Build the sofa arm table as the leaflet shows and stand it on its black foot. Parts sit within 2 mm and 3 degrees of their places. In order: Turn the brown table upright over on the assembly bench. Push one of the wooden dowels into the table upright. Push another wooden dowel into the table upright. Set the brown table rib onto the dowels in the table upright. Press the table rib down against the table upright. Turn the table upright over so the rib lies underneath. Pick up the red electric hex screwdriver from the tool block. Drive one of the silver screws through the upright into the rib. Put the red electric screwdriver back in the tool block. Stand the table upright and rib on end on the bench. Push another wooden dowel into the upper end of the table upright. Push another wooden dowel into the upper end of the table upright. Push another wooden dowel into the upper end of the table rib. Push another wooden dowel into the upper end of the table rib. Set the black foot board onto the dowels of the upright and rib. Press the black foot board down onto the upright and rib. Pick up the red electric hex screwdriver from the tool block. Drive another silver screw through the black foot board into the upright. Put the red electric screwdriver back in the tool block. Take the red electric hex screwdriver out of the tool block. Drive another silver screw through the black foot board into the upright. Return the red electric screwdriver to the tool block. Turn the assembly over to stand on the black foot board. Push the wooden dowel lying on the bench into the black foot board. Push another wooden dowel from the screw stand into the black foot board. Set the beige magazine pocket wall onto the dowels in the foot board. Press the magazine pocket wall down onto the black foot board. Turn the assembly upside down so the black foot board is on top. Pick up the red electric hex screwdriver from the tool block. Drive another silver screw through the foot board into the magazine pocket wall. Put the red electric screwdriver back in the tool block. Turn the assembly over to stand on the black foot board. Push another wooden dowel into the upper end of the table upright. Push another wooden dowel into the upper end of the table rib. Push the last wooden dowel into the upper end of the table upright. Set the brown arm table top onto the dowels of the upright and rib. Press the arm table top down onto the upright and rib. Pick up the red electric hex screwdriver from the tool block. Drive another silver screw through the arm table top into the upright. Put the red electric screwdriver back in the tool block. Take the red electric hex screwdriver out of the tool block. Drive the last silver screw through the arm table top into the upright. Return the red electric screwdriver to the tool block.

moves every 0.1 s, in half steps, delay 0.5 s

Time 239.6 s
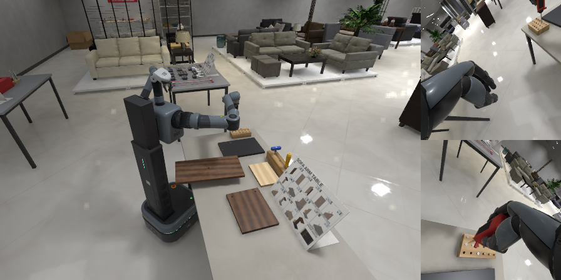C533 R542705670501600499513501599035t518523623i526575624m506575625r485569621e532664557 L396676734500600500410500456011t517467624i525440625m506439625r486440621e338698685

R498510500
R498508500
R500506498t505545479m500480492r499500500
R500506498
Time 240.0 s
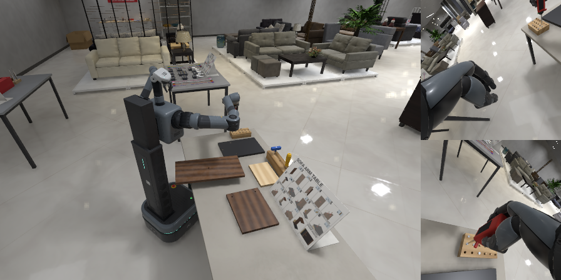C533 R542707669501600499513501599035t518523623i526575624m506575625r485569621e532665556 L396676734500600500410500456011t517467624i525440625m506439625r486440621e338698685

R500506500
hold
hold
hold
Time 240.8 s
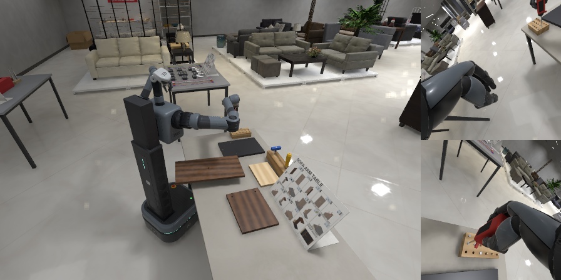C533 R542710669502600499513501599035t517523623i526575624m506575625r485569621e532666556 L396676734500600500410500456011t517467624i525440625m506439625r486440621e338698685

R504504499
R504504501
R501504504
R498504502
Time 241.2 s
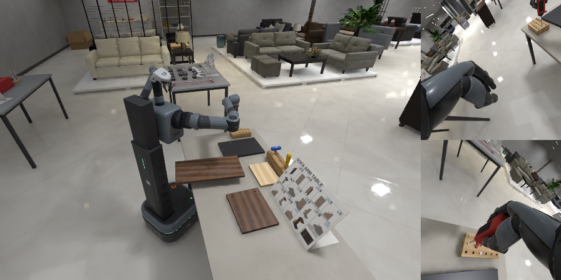C533 R542710669502600499513501599035t516523623i526575624m506575625r485569621e532666556 L396676734500600500410500456011t517467624i525440625m506439625r486440621e338698685

R496504501
R495504497
R499504494
R502504498
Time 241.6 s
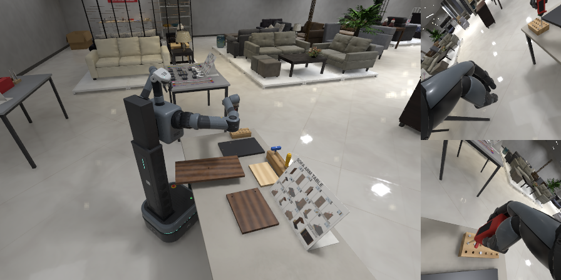C533 R542710670502600499513501599035t516523623i526575624m506575625r485569621e532666556 L396676734500600500410500456011t517467624i525440625m506439625r486440621e338698685

R502504502t508545479r499499500
R502504502
hold
hold
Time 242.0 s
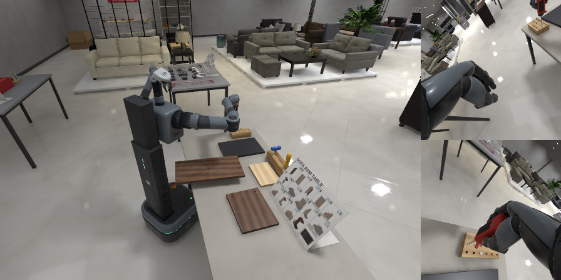C533 R542710669502600499513501599035t516523623i526575624m506575625r485569621e532666556 L396676734500600500410500456011t517467624i525440625m506439625r486440621e338698685

hold
R500496500
R500486500
R500478500
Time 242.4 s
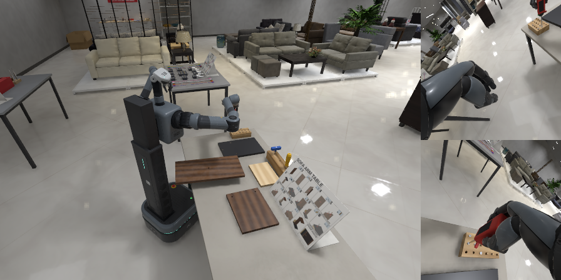C533 R542710669502600499513501599035t517523623i526575624m506575625r485569621e532666556 L396676734500600500410500456011t517467624i525440625m506439625r486440621e338698685

R500472500
R500472500
R500476500
R500486500
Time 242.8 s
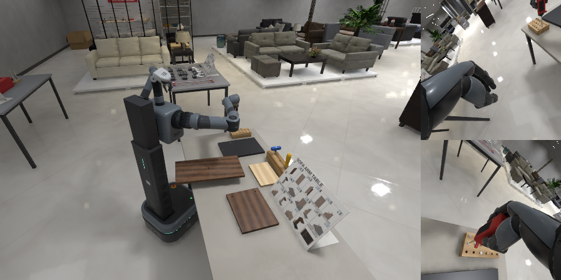C533 R542709669501600499513501599035t517523623i526575624m506575625r485569621e532666556 L396676734500600500410500456011t517467624i525440625m506439625r486440621e338698685

hold
hold
hold
R498482498
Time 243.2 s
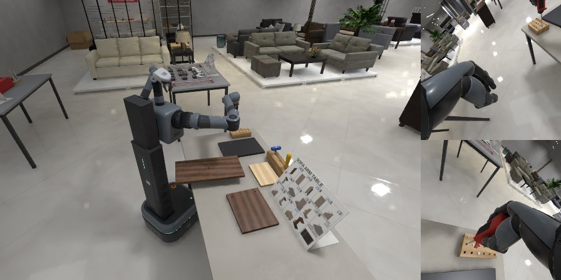C533 R542705669502600499513501599035t517523623i526575624m506575625r485569621e532664556 L396676734500600500410500456011t517467624i525440625m506439625r486440621e338698685

R498470498e502484500
R500464500e500480500
R500466500
R500464500
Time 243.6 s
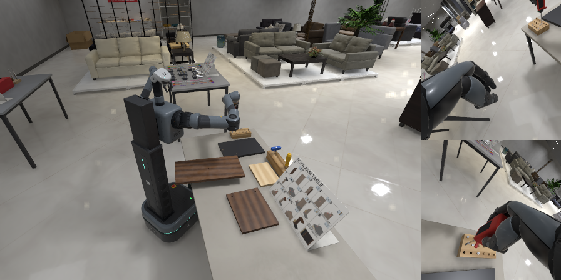C533 R542704669501600499513501599035t517523623i526575624m506575625r485569621e532664556 L396676734500600500410500456011t517467624i525440625m506439625r486440621e338698685

R498468498
R498478498
hold
hold
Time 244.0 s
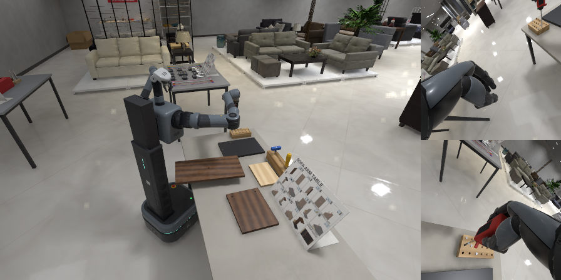C533 R542697669502600499513501599035t517523623i526575624m506575625r485569621e532661557 L396676734500600500410500456011t517467624i525440625m506439625r486440621e338698685

hold
R500498500
B499500500
B491500500
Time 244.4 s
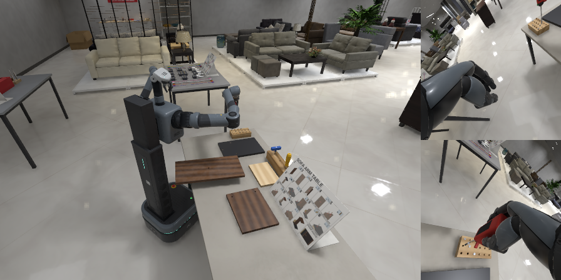C533 R542693669502600499514501599035t517523623i526575624m506575625r485569621e532659557 L396676734500600500410500456011t517467624i525440625m506439625r486440621e338698685

B476500500
B461500500
B452500501
B451500501
B457500501
B472500500
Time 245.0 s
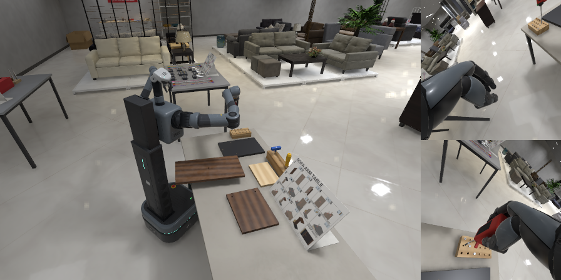C533 R542694669501600498514501599035t517523623i526575624m506575625r485569621e532659556 L396676733500600500410500456011t517467624i525440625m506439625r486440621e337698683

B488500499
B498500491
B501500476
R502498498 L502500500 B500500458
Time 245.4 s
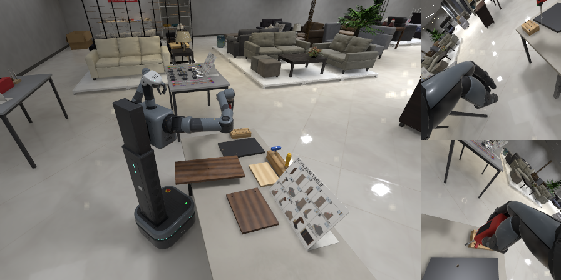C533 R527692651502600499513501599035t517523623i526575624m506575625r485569621e517659538 L381675715500600500411500455011t517467624i525440625m506439625r486440621e322698665

L503496493 B500500445
R502496491 B500500436
B500500433
L501500502 B500500433
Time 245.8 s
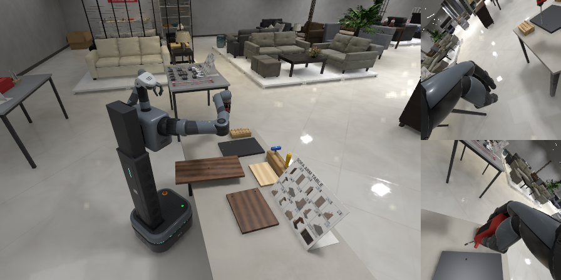C533 R525693647502600499514501599035t517523623i526575624m506575625r485569621e515659534 L379676712500600500410500456011t517467624i525440625m506439625r486440621e321698663

B500500438
B500500448
B500500461
R497496502 L497500502 B500500477
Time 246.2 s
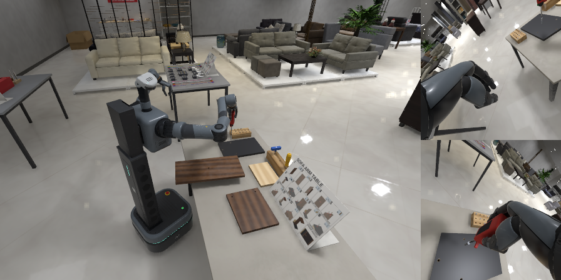C533 R537693624501600499529501596035t517523623i526575624m506575625r485569621e510659515 L403676711500600500405500470011t517467624i525440625m506439625r486440621e338698672

R496496505 L495502503 B501500490
R497496507 B503500491
B506500477
R502498496 B510500459
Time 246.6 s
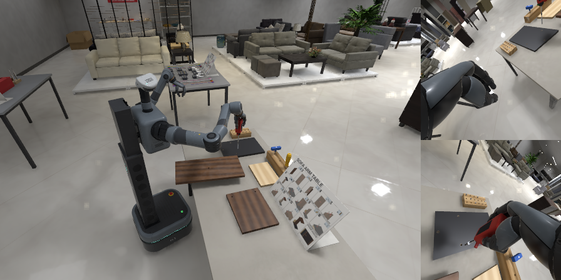C533 R548694592501600498548501588035t517523623i526575624m506575625r485569621e497659489 L434675704500600500400500490011t517467624i525440625m506439625r486440621e364698679

R504500492 L506498495 B514499444
B517499435
B519499431
R499498499 B519499430
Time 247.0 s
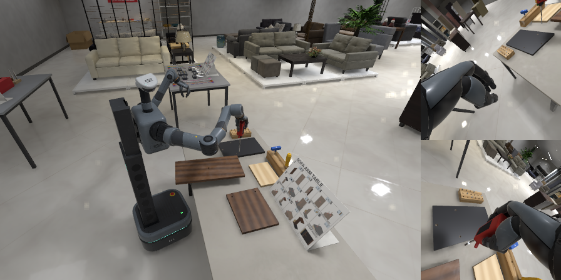C533 R549693587501600498551501586035t517523623i526575624m506575625r485569621e496659487 L439676703500600500400500494011t517467624i525440625m506439625r486440621e367698680

R497496500 B518499430
B517499435
B515499444
B512499456
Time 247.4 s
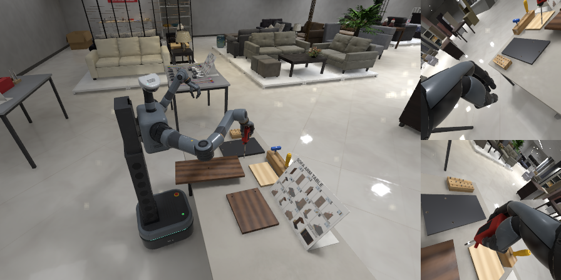C533 R557693563501600498564501577035t517523623i526575624m506575625r485569621e489659473 L467676695500600500400500509011t517467624i525440625m506439625r486440621e391698684

B508500471
R497494505 B504500487
R496494507 L493500505 B495500496
B482500494
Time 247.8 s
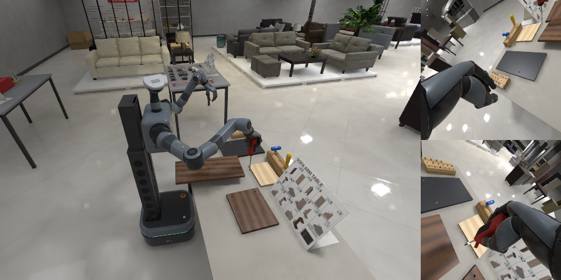C533 R561694531500600498578501562035t517523623i526575624m506575625r485569621e477659457 L501676679500600500405500530011t517467624i525440625m506439625r486440621e425698683

B467500486
R490490497 B455501478
R489490494 L489492494 B447501473
B445501473
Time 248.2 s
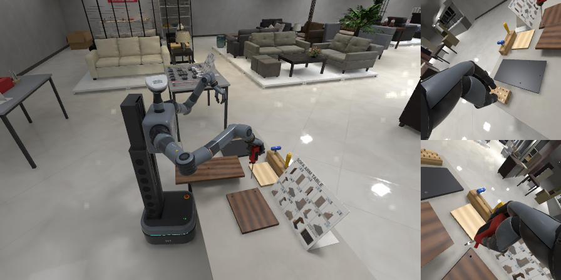C533 R562694515500600498584501554035t517523623i526575624m506575625r485569621e469659450 L516676668500600500408500539011t517467624i525440625m506439625r486440621e439698681

B450501477
B457501481
R505502504 L505504504 B470500487
B486500495
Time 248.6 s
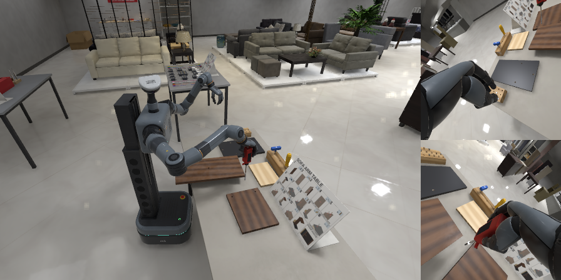C533 R543694508500600498586501550035t517523623i526575624m506575625r485569621e444659446 L504676663500600500410500543011t517467624i525440625m506439625r486440621e428698678

hold
hold
L504502501
hold
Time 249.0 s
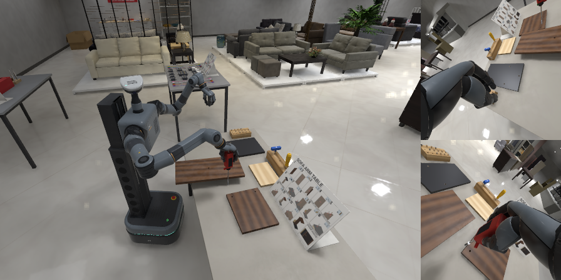C533 R517693498500600498590501544035t517523623i526575624m506575625r485569621e418659444 L489675655500600500413500549011t517467624i525440625m506439625r486440621e416698676

R494492500
hold
hold
hold
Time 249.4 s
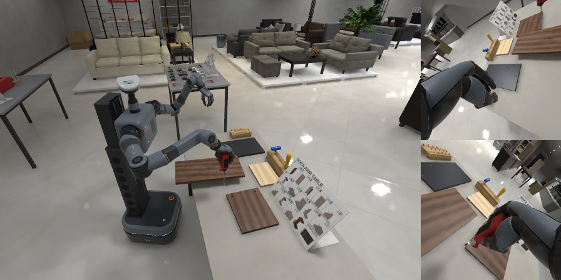C533 R517694498500600498590501544035t517523623i526575624m506575625r485569621e417660444 L489676655500600500413500550011t517467624i525440625m506439625r486440621e415698676

hold
hold
E513505
E539514
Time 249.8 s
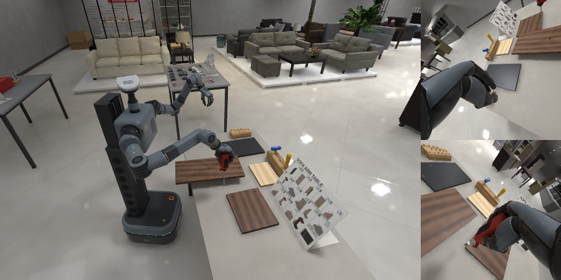C533 R516693498500600498590501544035t517523623i526575624m506575625r485569621e417660444 L488676655500600500413500550011t517467624i525440625m506439625r486440621e415698676

E573525
E604535
E627543
E635546
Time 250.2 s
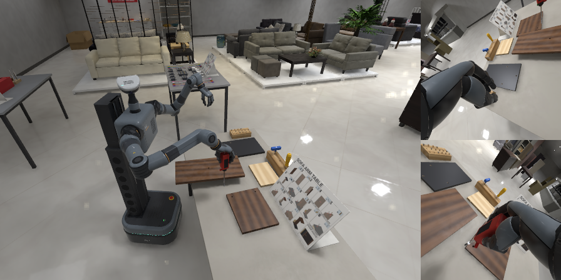C533 R516693498500600498590501544035t517523623i526575624m506575625r485569621e417660444 L488676655500600500413500550011t517467624i525440625m506439625r486440621e415698676

E629544
E608537
E576526
Rt506545479m500480493r499499500
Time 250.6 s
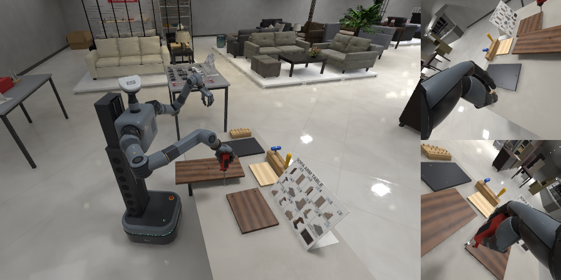C533 R516693498500600498590501544035t517523623i526575624m506575625r485569621e417660444 L489676655500600500413500550011t517467624i525440625m506439625r486440621e415698676

hold
hold
hold
hold
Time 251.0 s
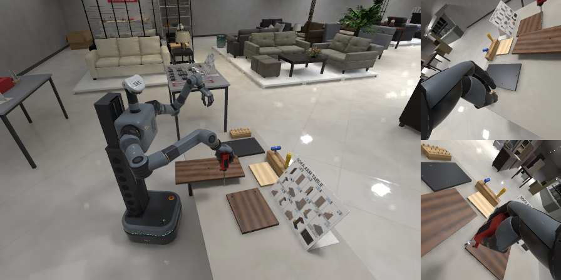C533 R516693498500600498590501544035t517523623i526575624m506575625r485569621e417660444 L489676655500600500413500550011t517467624i525440625m506439625r486440621e415698676

hold
hold
R485474524500490500500 L526526478500510498500e486490511
R472452548500480500500 L551556453497520497500e478480519
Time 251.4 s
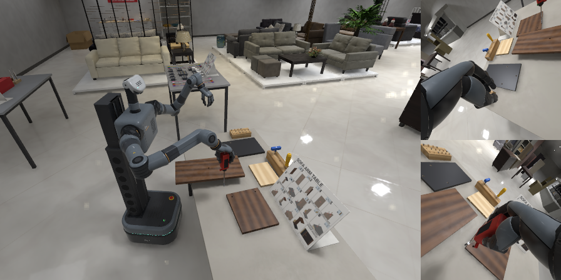C533 R516693498500600498590501544035t517523623i526575624m506575625r485569621e417660444 L489676655500600500413500550011t517467624i525440625m506439625r486440621e415698676

R462458566500474500500 L557566446495522497500e496490507
R456478578500470500500 L558566441495522497500
R455488580500468500500 L557562436495520497500
R454488578500466500500 L556560430497520497500
R452486579500466500500 L550556425497520495500
R453486581500468500500 L546554422497520495500
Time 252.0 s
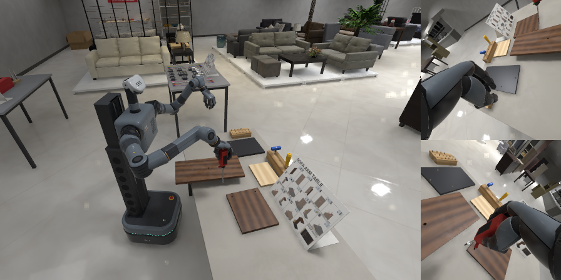C533 R513689503500600498586501550035t517523623i526575624m506575625r485569621e418658444 L494681650501600500417501556011t517467624i525440625m506439625r486440621e413696678

R453488583500468502500 L543550418497518497500
R458494575500470502500 L542548416497516497500
R469514550500478500500e515502511 L539546411497516497500
R485532522500490500500e502506501 L534542408497516497500
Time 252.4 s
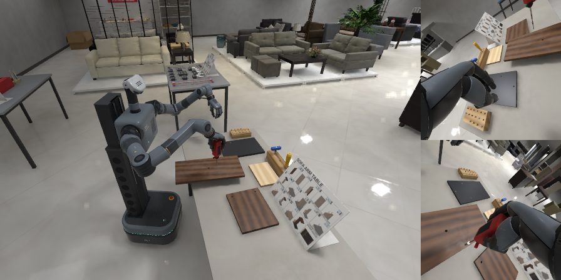C533 R502685522501600498570501572035t517523623i526575624m506575625r485569621e422658446 L508697635502600497428504570011t517467624i525440625m506439625r486440621e421699673

R495522505 L529536405497514497500
R498506500 L529534403497512497500
L527534402497512497500
L523532402497512497500
